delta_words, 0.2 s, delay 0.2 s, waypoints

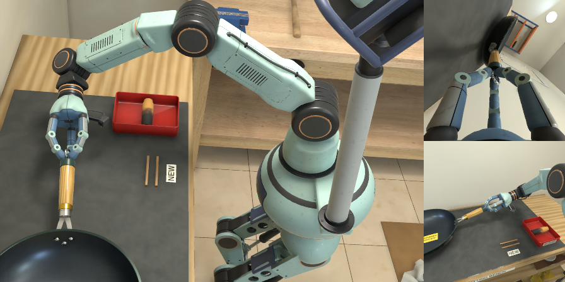R -211 968 853, 12 25 -96, -4 -97 -26, 8, tips 0 -13 147, 10 5 148, -11 6 147. Base. Camera 1102, 9 72 69, 99 -13 0

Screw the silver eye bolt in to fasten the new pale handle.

R right 1 down 2 near 1 tipaway 6 cw 13 tipright 50 open 8t500524485i474485478m527484480 B500500500
